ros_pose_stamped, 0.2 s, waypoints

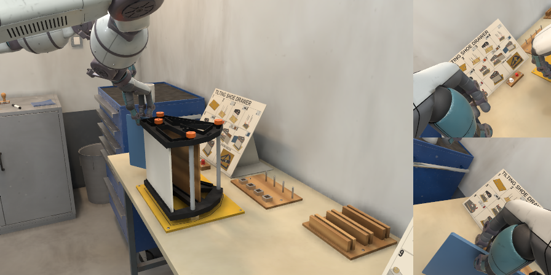R 638 261 228, 9 0 -100, 87 49 8, 0, tips 21 48 153, 34 68 154, 8 69 154. L 620 476 336, 0 0 -100, -97 26 0, 20, tips 21 -38 153, 34 -78 155, 9 -78 154. Base. Camera 330 -981 547, 40 87 -30, 91 -42 -1
right_pose: {position: {x: 0.6378, y: 0.2613, z: 0.2282}, orientation: {x: 0.504, y: 0.863, z: 0.024, w: 0.036}}
right_gripper: {position: 0.0005}
right_thumb: {thumb_x: 0.0213, thumb_y: 0.0475, thumb_z: 0.1531}
right_index: {index_x: 0.0341, index_y: 0.0676, index_z: 0.1545}
right_middle: {middle_x: 0.0085, middle_y: 0.0691, middle_z: 0.1540}
left_pose: {position: {x: 0.6196, y: 0.4764, z: 0.3363}, orientation: {x: -0.610, y: 0.792, z: -0.001, w: 0.000}}
left_gripper: {position: 0.0203}
left_thumb: {thumb_x: 0.0213, thumb_y: -0.0376, thumb_z: 0.1530}
left_index: {index_x: 0.0338, index_y: -0.0781, index_z: 0.1551}
left_middle: {middle_x: 0.0088, middle_y: -0.0783, middle_z: 0.1544}
base: {forward: 0.0000, left: 0.0000, turn_left: 0.000}

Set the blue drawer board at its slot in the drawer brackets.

right_pose: {position: {x: 0.6402, y: 0.2571, z: 0.2292}, orientation: {x: 0.504, y: 0.863, z: 0.023, w: 0.037}}
right_gripper: {position: 0.0004}
right_thumb: {thumb_x: 0.0237, thumb_y: 0.0679, thumb_z: 0.1456}
right_index: {index_x: 0.0316, index_y: 0.0573, index_z: 0.1505}
right_middle: {middle_x: 0.0078, middle_y: 0.0602, middle_z: 0.1492}
left_pose: {position: {x: 0.6195, y: 0.4763, z: 0.3363}, orientation: {x: -0.610, y: 0.792, z: -0.001, w: 0.000}}
left_gripper: {position: 0.0204}
left_thumb: {thumb_x: 0.0213, thumb_y: -0.0380, thumb_z: 0.1536}
left_middle: {middle_x: 0.0088, middle_y: -0.0786, middle_z: 0.1545}
